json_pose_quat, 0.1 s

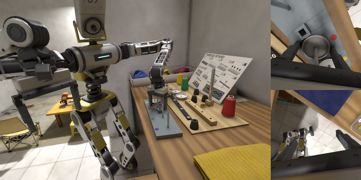R 310 -347 1037, 0 0 -100, 0 -100 0, 110. L 345 153 837, 0 0 -100, -100 5 0, 87. Base. Camera 681 -445 1208, -60 72 -35, 79 61 -9
{"right": {"position": [0.310, -0.347, 1.037], "rotation": [0.000, 1.000, 0.000, 0.000], "gripper": 0.110}, "left": {"position": [0.345, 0.153, 0.837], "rotation": [0.001, 0.690, -0.724, 0.000], "gripper": 0.087}, "base": [0.000, 0.000, 0.000]}

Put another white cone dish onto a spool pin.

{"left": {"position": [0.345, 0.155, 0.850]}}
